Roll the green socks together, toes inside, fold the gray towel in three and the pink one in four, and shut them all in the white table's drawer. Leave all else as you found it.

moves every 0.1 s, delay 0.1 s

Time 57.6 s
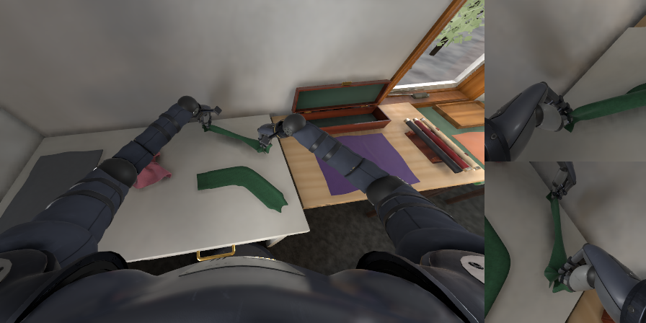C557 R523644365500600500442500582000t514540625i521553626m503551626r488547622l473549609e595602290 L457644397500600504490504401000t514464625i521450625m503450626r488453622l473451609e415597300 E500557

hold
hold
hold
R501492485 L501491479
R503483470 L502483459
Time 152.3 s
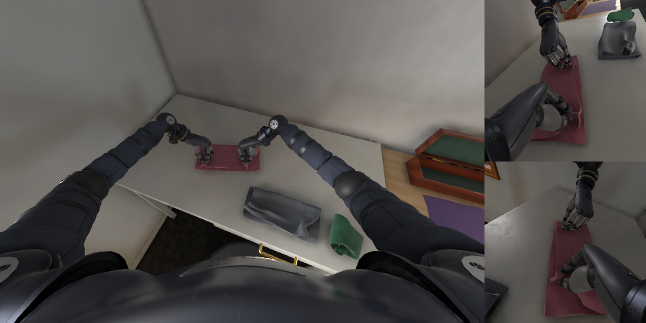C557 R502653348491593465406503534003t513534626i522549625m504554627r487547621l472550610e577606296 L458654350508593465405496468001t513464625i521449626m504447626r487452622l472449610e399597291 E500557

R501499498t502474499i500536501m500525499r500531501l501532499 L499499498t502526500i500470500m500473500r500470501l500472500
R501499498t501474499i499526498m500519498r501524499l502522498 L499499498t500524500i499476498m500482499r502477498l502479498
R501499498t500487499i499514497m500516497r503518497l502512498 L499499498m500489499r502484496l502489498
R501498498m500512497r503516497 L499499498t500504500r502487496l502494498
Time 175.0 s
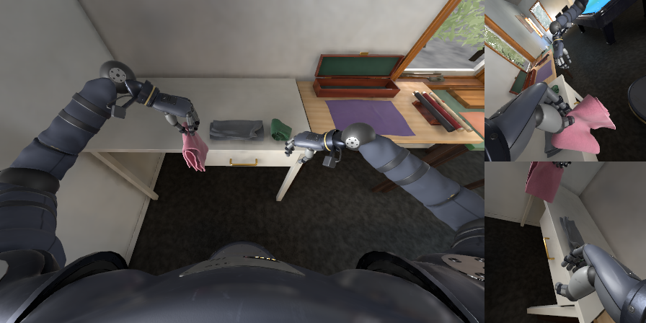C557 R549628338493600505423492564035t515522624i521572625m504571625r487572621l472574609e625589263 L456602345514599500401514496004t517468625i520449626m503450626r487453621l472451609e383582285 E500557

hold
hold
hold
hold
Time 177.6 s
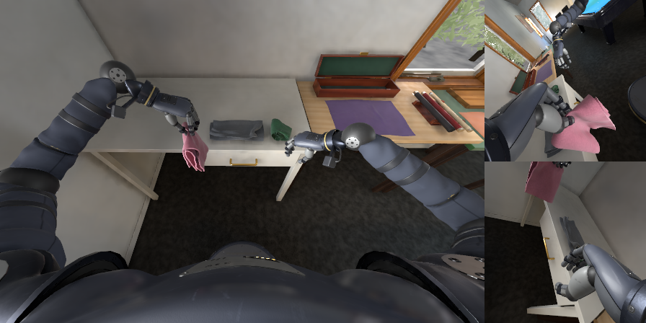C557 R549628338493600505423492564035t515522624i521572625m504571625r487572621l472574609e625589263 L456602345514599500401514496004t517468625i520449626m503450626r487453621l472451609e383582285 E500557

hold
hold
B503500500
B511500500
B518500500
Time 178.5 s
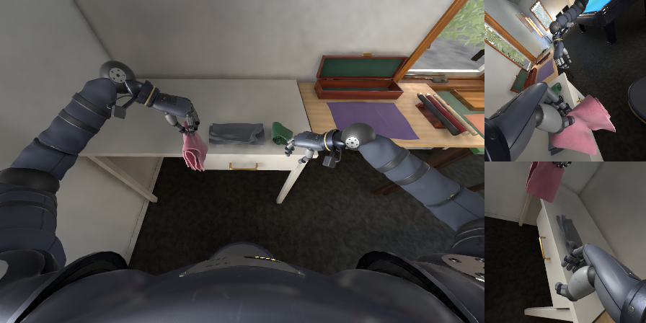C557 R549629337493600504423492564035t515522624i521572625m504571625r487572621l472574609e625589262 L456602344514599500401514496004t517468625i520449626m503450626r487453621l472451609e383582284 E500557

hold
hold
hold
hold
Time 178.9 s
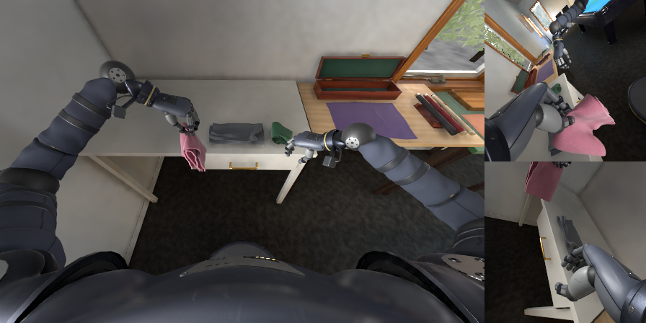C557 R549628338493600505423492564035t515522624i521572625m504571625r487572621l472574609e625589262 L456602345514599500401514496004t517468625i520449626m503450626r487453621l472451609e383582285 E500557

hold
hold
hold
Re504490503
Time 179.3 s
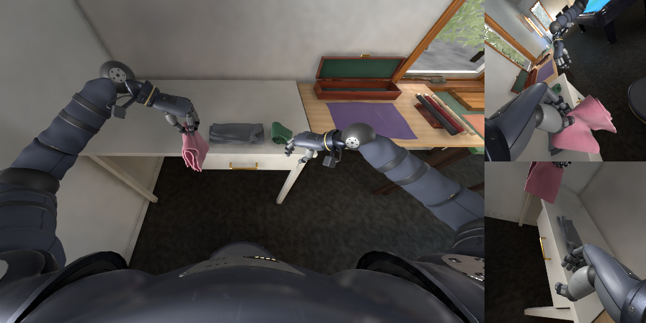C557 R549628338493600505423492564035t515522624i521572625m504571625r487572621l472574609e625589263 L456602345514599500401514496004t517468625i520449626m503450626r487453621l472451609e383582285 E500557

Re508480506
Re509477506
Re507478506
Re506478506
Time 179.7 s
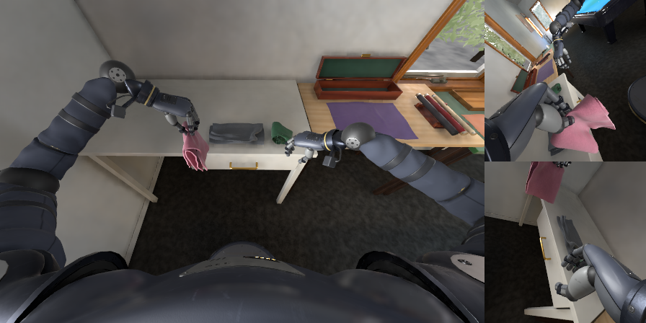C557 R549628338493600505423492564035t515522624i521572625m504571625r487572621l472574609e627582265 L456602345514599500401514496004t517468625i520449626m503450626r487453621l472451609e383582285 E500557

Re505479506
Re504482505
Re503483505
Re502485505
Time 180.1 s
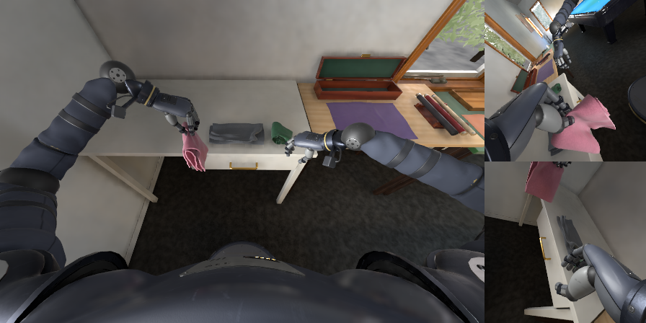C557 R549628338493600505423492564035t515522624i521572625m504571625r487572621l472574609e629574267 L456602345514599500401514496004t517468625i520449626m503450626r487453621l472451609e383582285 E500557

Re502484505
R499502500501501500500t500496500i500503500m500504500r500504500l500504500e501486505
R490510501504506502500e498499505
R479519501507510503500i500503500e494513507
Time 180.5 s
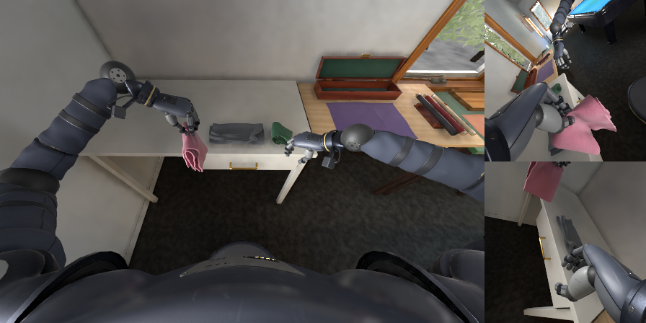C557 R548630338493599508426489566040t515519624i521574625m504574625r487575622l472577609e630568270 L456602345514599500401514496004t517468625i520449626m503450626r487453621l472451609e383582285 E500557

R473523500510512504500
R470523500511513505500
R470525501511514505500
R467527502512515506500
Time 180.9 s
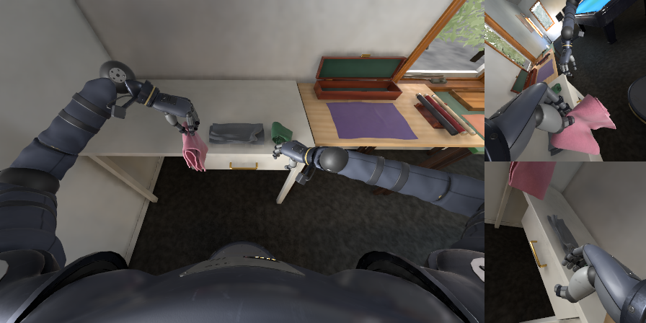C557 R535640339489597523440475576042t515518624i521575625m504575625r487576622l472578609e624583271 L456602345514599500401514496004t517468625i520449626m503450626r487453621l472451609e383582285 E500557

R464531502514517506500
R461533502515519506500e454571482
R461534502515520506500e445568477
R461534502516520506500e438561474
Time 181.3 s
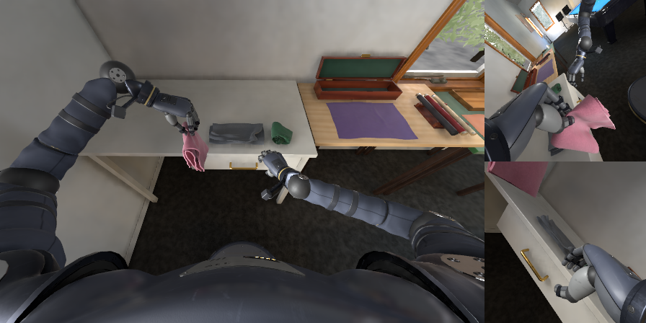C557 R521652341488590542461457581043t515518624i521575625m504575625r487576622l472578609e612604267 L456602345514599500401514496004t517468625i520449626m503450626r487453621l472451609e383582285 E500557

R461535501515520506500e432553474
R461535502515520506500e429542478
R464535504515520506500e426530486
R470533508512515505500
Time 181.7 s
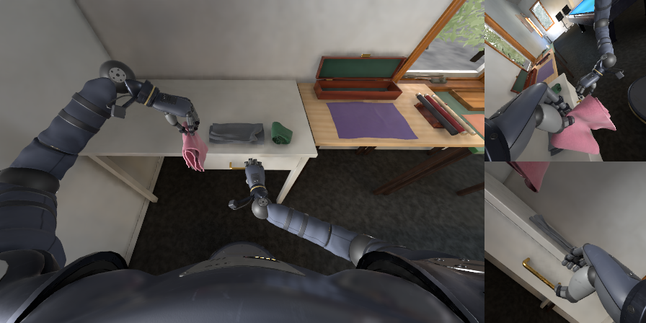C557 R503668343497576565493434575043t515518624i521575625m504575625r487576622l472578609e576629256 L456602345514599500401514496004t517468625i520449626m503450626r487453621l472451609e383582285 E500557

R480529512507508503500
R491525517
R498523520
R500522521
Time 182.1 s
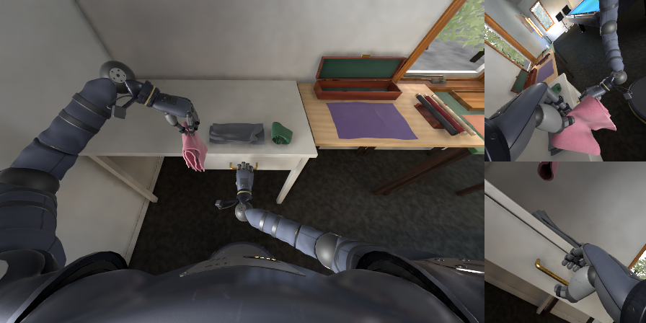C557 R497679350500571570500430571043t515518624i521575625m504575625r487576622l472578609e561631261 L456602345514599500401514496004t517468625i520449626m503450626r487453621l472451609e383582285 E500557

R500521521
R500516516
R501508508
R501502501
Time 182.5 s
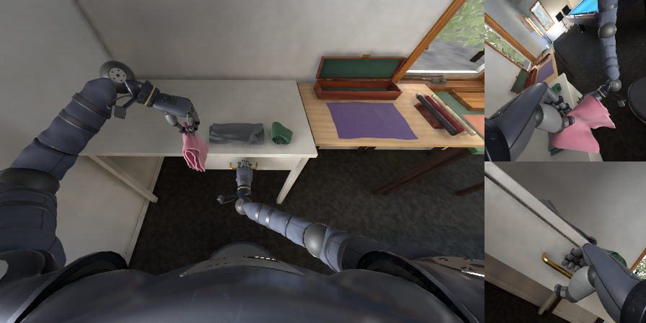C557 R497686357500571570500430571043t515518624i521575625m504575625r487576622l472578609e556629265 L456602345514599500401514496004t517468625i520449626m503450626r487453621l472451609e383582285 E500557

hold
R500500499500501500500
R500500500
hold
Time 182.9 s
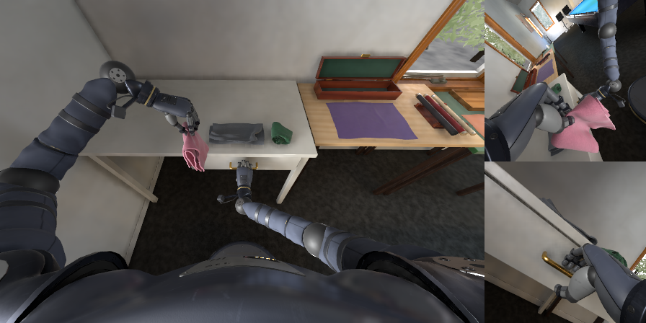C557 R497686357500571570501430571043t515518624i521575625m504575625r487576622l472578609e555629266 L456602345514599500401514496004t517468625i520449626m503450626r487453621l472451609e383582285 E500557

Rt500506500i500496500m500495500r500495500l500495500
R501500501
Ri500495500m500495500r500495500l500495500
R500500501t500504500i500496500m500495500r500495500l500495500
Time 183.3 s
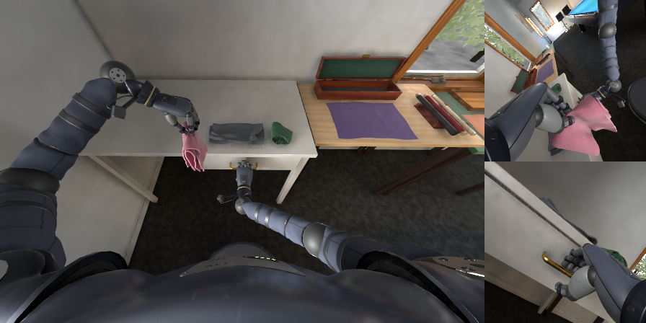C557 R497686357501571570501430571033t515523624i521571625m504571625r487571622l472573609e555629266 L456602345514599500401514496004t517468625i520449626m503450626r487453621l472451609e383582285 E500557

R500500501t500503500i500496500m500495500r500495500l500495500
R500499501t500503500i500496500m500495500r500495500l500495500
R500499501t500504500i500496500m500495500r500495500l500495500
R500500501i500496500m500495500r500495500l500495500
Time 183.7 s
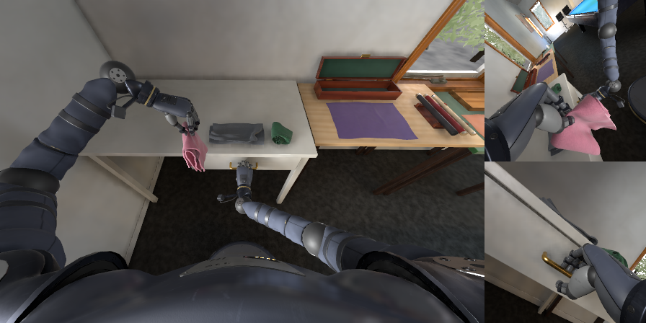C557 R497686357501571570501430571024t515527624i521566625m504564625r487565622l472567609e555629266 L456602345514599500401514496004t517468625i520449626m503450626r487453621l472451609e383582285 E500557

Rt500504500i500496500m500495500r500495500l500495500
Rt500504500i500495500m500495500r500499500l500495500
Rt500504500i500495500m500495500l500495500
Rt500504500i500495500m500500499r500501500l500495500
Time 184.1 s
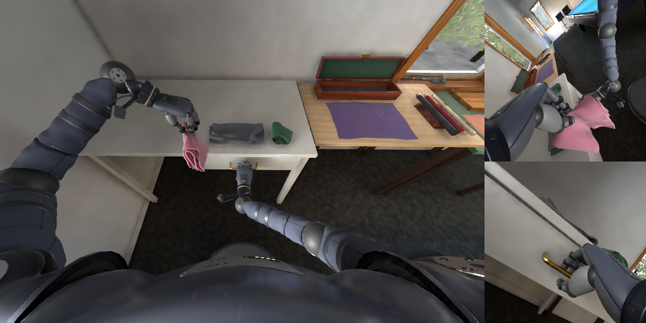C557 R497686358501571570501430571015t515531624i521561625m504560626r487563622l472561609e555629266 L456602345515599500401514496004t517468625i520449626m503450626r487453621l472451609e383582285 E500557

R500500491t500504500i500495500m500501499l500495500
R500500480t500504500i500500499l501500500
R500500467499500500500t500504500i500499499
R500500459498500500500t500504500
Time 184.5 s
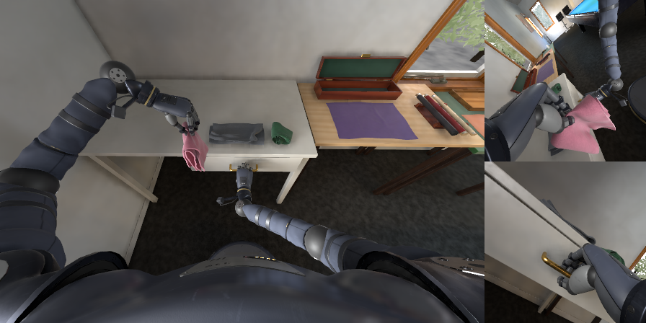C557 R497686353501571570501430571011t515536624i521562626m504562626r487564622l472559610e556630264 L456602345515599500401515496004t517468625i520449626m503450626r487453621l472451609e383582285 E500557

R500500454498500500500t500504500
R499500451497500500500t499504500
R499500450497500500500t499504500i500498499m500498499e515504472
R500499449497500500500t500503499i500495499m500497499r501497499e514503473
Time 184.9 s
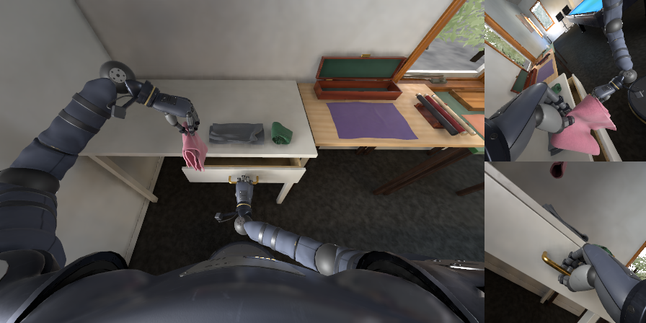C557 R497686334501574567501433574008t515540624i521563626m504563626r487565622l473559609e562632252 L456602345515599500401515496004t517468625i520449626m503450626r487453621l472451609e383582285 E500557

R500499449496500500500t502516493i499488496m501494497r501496498l500499500
R499499450495500500500t504527486i499481493m501490496r501494498
R499499450494500501500t504530483i499480492m501489496l500498499
R499498450493500501500
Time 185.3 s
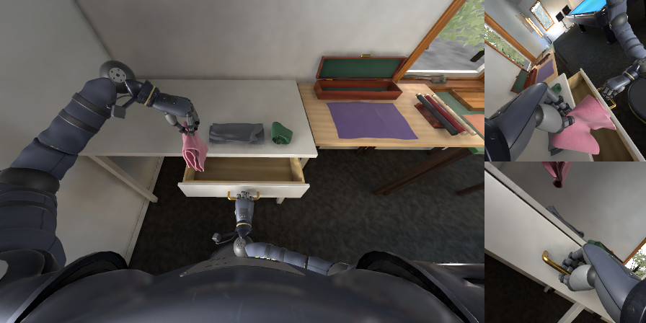C557 R497686311500579561500439579003t515543623i521560625m504561625r488563622l473559609e569633237 L456602345515599500401515496004t517468625i520449626m503450626r487453621l472451609e383582285 E500557

R499498450492500500500
R499497451492500500500t504529484e508496474
R499497451492500501500e508495476
R499497450492500501500e507495475
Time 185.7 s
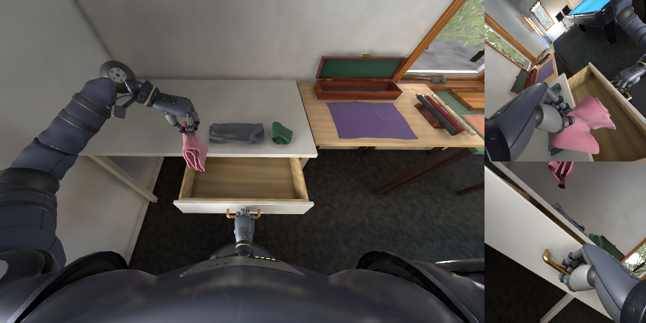C557 R497686292501585553500447585002t516543623i522559625m505560625r488563621l473559609e571632228 L456602345515599500401515496004t517468625i520449626m503450626r487453621l472451609e383582285 E500557

R499497450492500501500
R499496451492501501500
R499496465494501501500
R499497484
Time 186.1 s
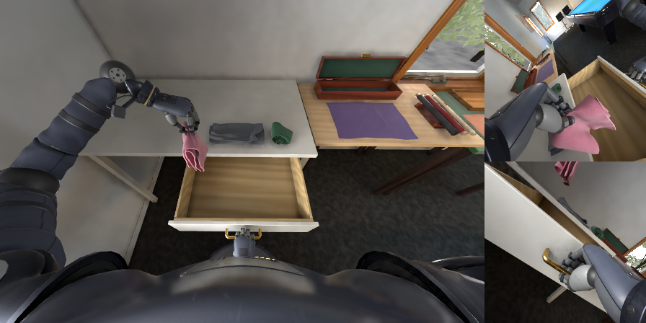C557 R497686272501591542500458591001t516543623i522558625m505559625r488562621l473559609e574630218 L456602345515599500401515496004t517468625i520449626m503450626r487453621l472451609e383582285 E500557

hold
hold
hold
hold
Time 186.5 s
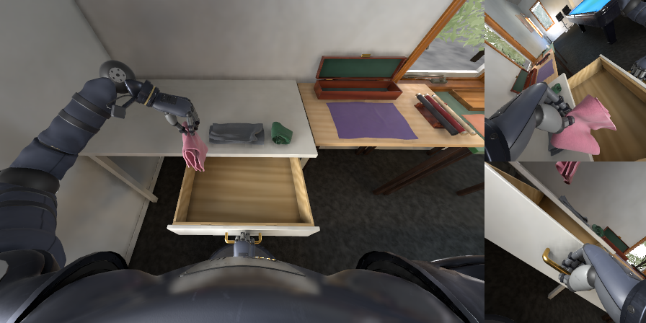C557 R497686270501591541500459591001t516543623i522558625m505559625r488562621l473558609e574629216 L456602345514599500401514496004t517468625i520449626m503450626r487453621l472451609e383582285 E500557

Ri499485494m500494497l501499500
R500497499
hold
hold
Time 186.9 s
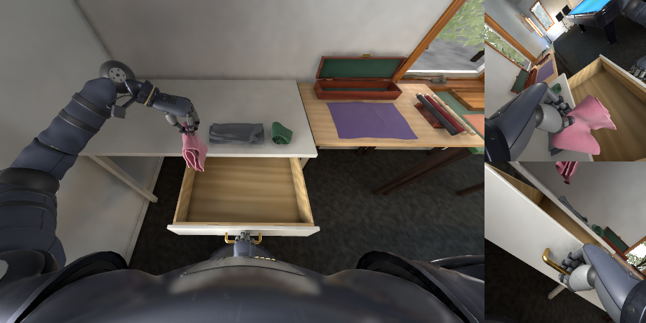C557 R497686270501591541500459591001t516543623i522558625m505559625r488562621l474558609e574629216 L456602345514599500401514496004t517468625i520449626m503450626r487453621l472451609e383582285 E500557

hold
hold
hold
hold
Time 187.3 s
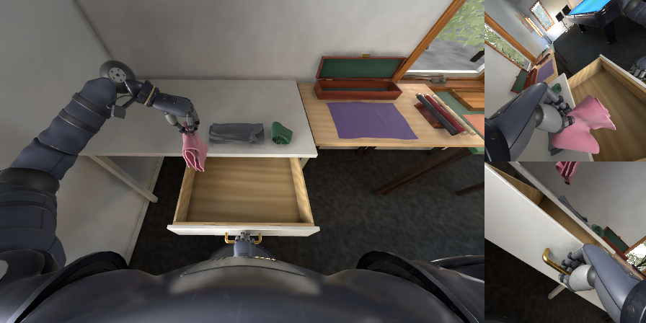C557 R497686270501591541500459591001t516543623i522558625m505559625r488562621l474558609e574629216 L456602345514599500401514496004t517468625i520449626m503450626r487453621l472451609e383582285 E500557

hold
hold
hold
hold
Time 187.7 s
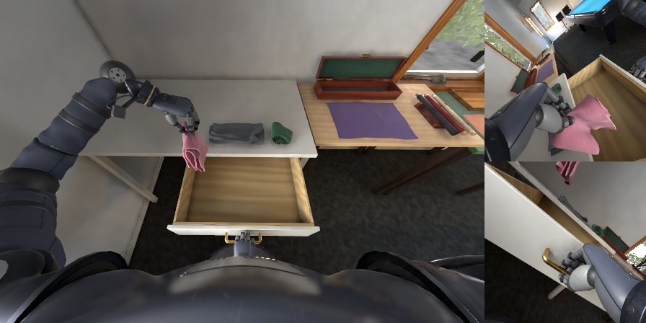C557 R497686270501591541500459591001t516543623i522558625m505559625r488562621l474558609e574629216 L456602345514599500401514496004t517468625i520449626m503450626r487453621l472451609e383582285 E500557

Rt503526487i498487495l501499500
R499496499t501511496i499494498m500498499r500499500l501500500
R499496498t500499500i500501500m500501500r500501500l500501500
R500496498t500499500i501502500m500502500r500502500l500502500
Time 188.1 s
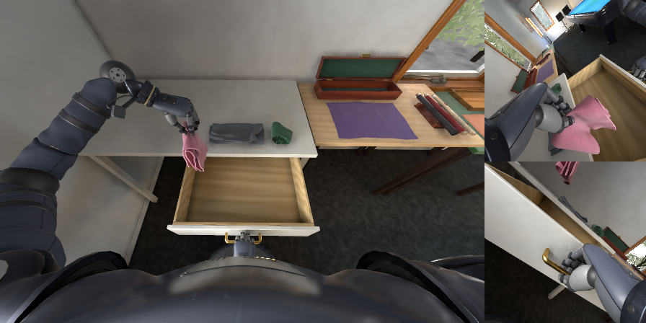C557 R497685270501591541501459591003t516541624i522559625m505560625r488562622l474558609e574629216 L456602345514599500401514496004t517468625i520449626m503450626r487453621l472451609e383582285 E500557

R500496497t500498500i501503500m500503500r500503500l500504500
R501495496500499501500t501499499i500503500m500503500r500504500l500505500
R504481493496497506500t500488499i500510499m500510499r500510500l500509500
R508468490492495511500t500478499i500518499m500517499r500515500l500512501
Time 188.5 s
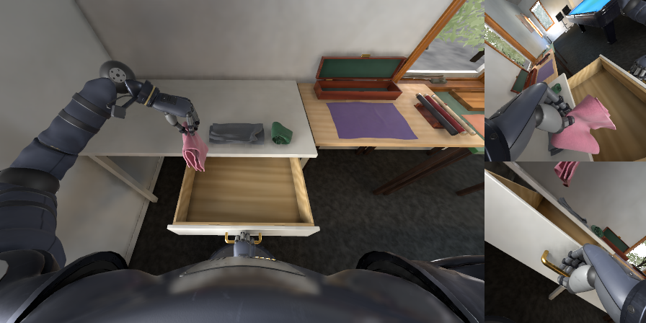C557 R497681269496592539500461592015t516536624i523565625m504565625r488568622l474565609e578628215 L456602345515599500401515496004t517468625i520449626m503450626r487453621l472451609e383582285 E500557

R510468492490491511500t499481500i499513500m500512500r500510500l499512500e540487504
R509474495491487509500t500490500i499504500m500504500r500503500l499509500
R508479498492485507500t500498501r500498500
R507482499492484506500i499498500
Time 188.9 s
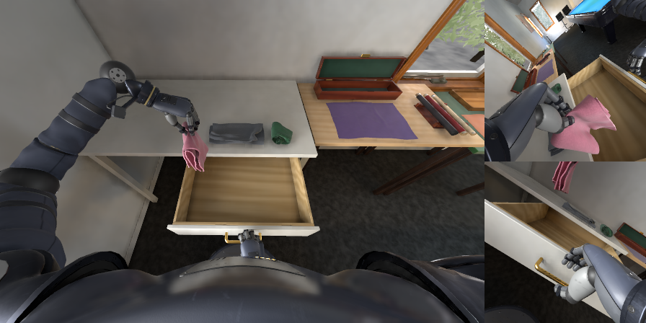C557 R500669265478594524489473596044t515518624i522576625m504576625r488577622l473577609e594622218 L456602345515599500401515496004t517468625i520449626m503450626r487453621l472451609e383582285 E500557

R507482500491484505500
R507482500491484505500
R507485502492484506500
R507487507492484505500e527483537
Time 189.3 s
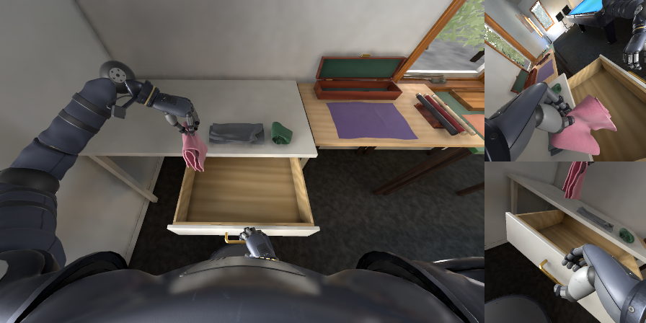C557 R502662265468594507470482594043t515518625i521576625m504576625r488576622l473578609e604617225 L456602345515599500401515496004t517468625i520449626m503450626r487453621l472451609e383582285 E500557

R506487524493489499500e514491545
R505488540495494492500e500499548
R504491550497497489500e491502550
R504494553497498489500
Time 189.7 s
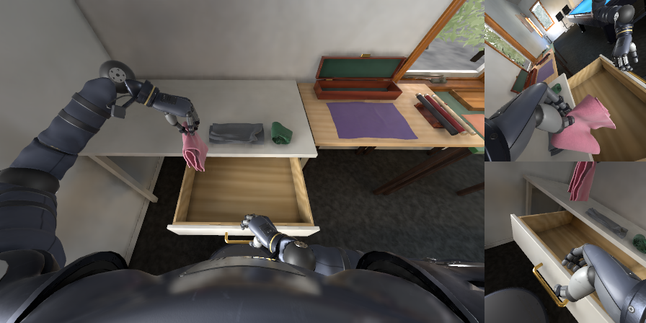C557 R505657276472596495456492590043t515518625i521576625m504576625r488576622l473578609e610613243 L456602345514599500401514496004t517468625i520449626m503450626r487453621l472451609e383582285 E500557

R505494555498500490500
R507492557501503491500
R510490558504506492500e490495533
R512489559505509493500e491494529 L503501500
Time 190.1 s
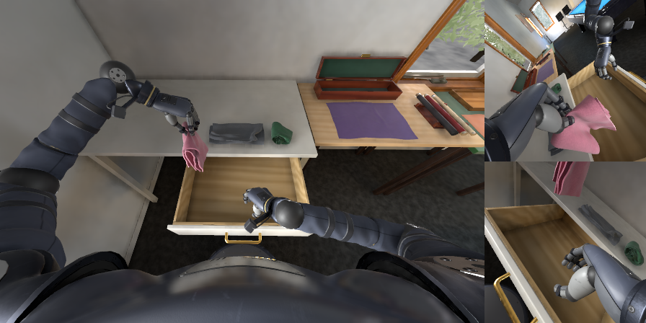C557 R508655301486599495458499591043t515518625i521576625m504576625r488576622l473578609e605613262 L456602345514599500401514496004t517468625i520449626m503450626r487453621l472451609e383582285 E500557

R514488559506510494500e491494525 L520509499501500499500
R516487558507510494500e493494522 L538518498502500499500
R518486555506505496500e498489521 L546522498503501499500
R520486551504499497500e505483519 L548522498504501498500
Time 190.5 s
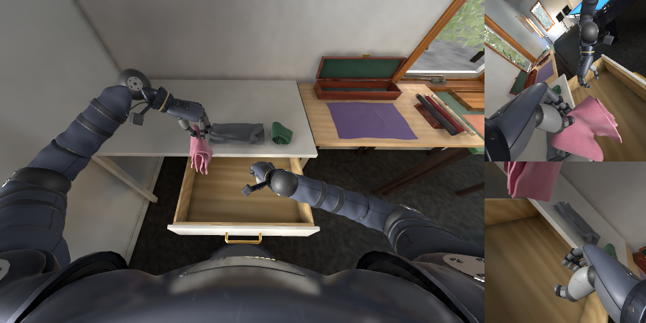C557 R515648329495600505470494595043t515518625i521576625m504576625r488576622l473578609e602609276 L469608344516599503401516497004t517468625i520449626m503450626r487453621l472451609e389587289 E500557

R521487546503491498500e513476516 L547523498504500498500
R521487542502485500500 L547522498504500498500
R523487539501482501500 L547522498503500498500
R525486538501481501500 L547522498503501498500
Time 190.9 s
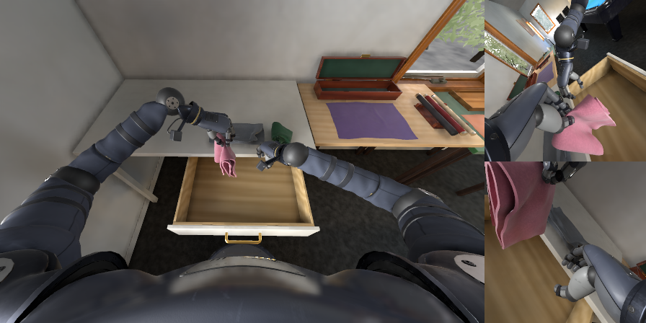C557 R523644346496600507455492589043t515518625i521576625m504576625r488576622l473578609e606601281 L487617344518598507402518498004t517468625i520449626m503450626r487453621l472451609e397592292 E500557

R526485539501481501500 L546523498504501498500
R525485539500481501500 L546524498504500498500
R524487538500481501500 L545525498503500498500
R523489537501481501500 L543526498503500499500
